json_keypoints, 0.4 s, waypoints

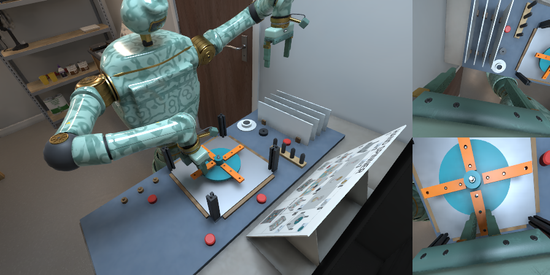R 454 -79 893, 1 17 -99, 100 -1 1, 21. L 384 394 1108, 0 0 -100, 0 -100 0, 110. Base. Camera 893 -313 1452, -65 40 -65, 62 78 -13
{"right": {"points": [452.9, -100.0, 1011.1, 433.3, -79.1, 892.8, 474.3, -79.6, 893.0]}, "left": {"points": [384.5, 393.5, 1228.5, 384.4, 328.5, 1108.5, 384.3, 458.5, 1108.5]}, "base": [0.0, 0.0, 0.000]}

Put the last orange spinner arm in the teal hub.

{"right": {"points": [453.7, -99.6, 1003.1, 443.9, -78.0, 885.1, 464.1, -78.1, 885.1]}, "left": {"points": [384.4, 393.6, 1228.5, 384.4, 328.6, 1108.5, 384.2, 458.6, 1108.5]}}
